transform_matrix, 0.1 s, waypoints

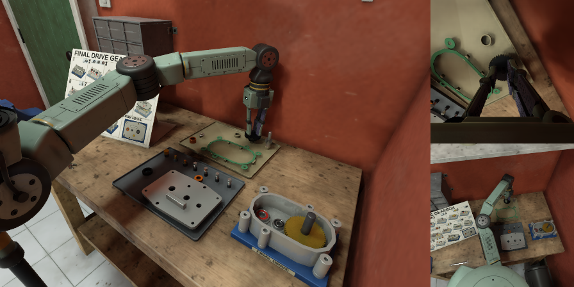R 856 167 59, 0 0 -100, 99 -15 0, 20. Base. Camera 410 -372 432, 40 74 -54, 89 -46 4
matrix: 0.152 0.988 -0.001 0.856 0.988 -0.152 -0.004 0.167 -0.004 0.000 -1.000 0.059; gripper: 0.020
base: 0.000 0.000 0.000

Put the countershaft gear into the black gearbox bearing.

matrix: 0.152 0.988 -0.001 0.856 0.988 -0.152 -0.004 0.168 -0.004 0.000 -1.000 0.060; gripper: 0.000
base: 0.000 0.000 -0.001
